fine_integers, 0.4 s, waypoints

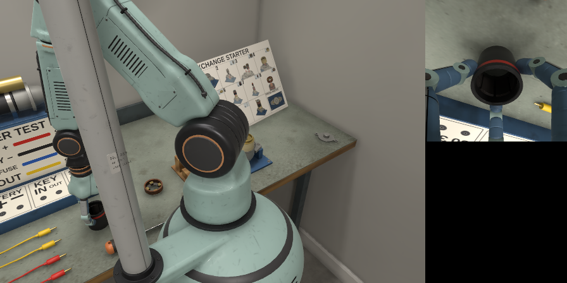R 259 211 49, 0 0 -100, 8 100 0, 53, tips 0 -33 146, 30 17 146, -31 18 146. Base. Camera -446 292 744, 67 -45 -59, -56 -83 -1
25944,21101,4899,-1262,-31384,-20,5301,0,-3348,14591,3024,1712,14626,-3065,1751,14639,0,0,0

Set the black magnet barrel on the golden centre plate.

27534,19607,8331,-1640,-31369,-14,3856,0,-1810,14080,913,498,13778,-890,521,13779,-7,9,1
